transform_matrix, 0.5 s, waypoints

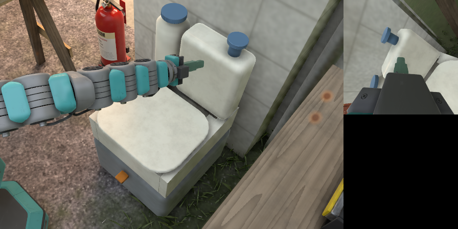R 805 328 715, 75 54 -37, -2 -55 -84, 0. Camera 614 -363 1447, 10 56 -82, 99 -7 7
matrix: 0.660 -0.019 0.751 0.805 -0.636 -0.546 0.545 0.328 0.400 -0.837 -0.373 0.715; gripper: 0.000

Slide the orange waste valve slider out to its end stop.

matrix: 0.739 0.317 0.595 0.680 -0.123 -0.804 0.582 0.259 0.662 -0.503 -0.555 0.617
